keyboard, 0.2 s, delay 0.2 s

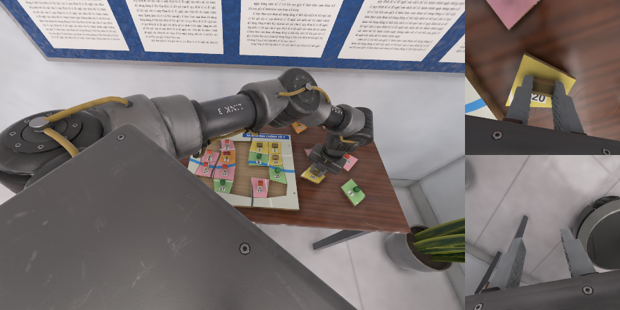R 606 587 -122, 0 100 0, -69 0 -73, 44. L 328 675 356, 0 100 0, 78 0 -63, 23. Base. Head 40 57. Camera 1469, 0 84 54, 100 0 0

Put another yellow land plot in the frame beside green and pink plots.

L> a32 r19 s13 q8 x8
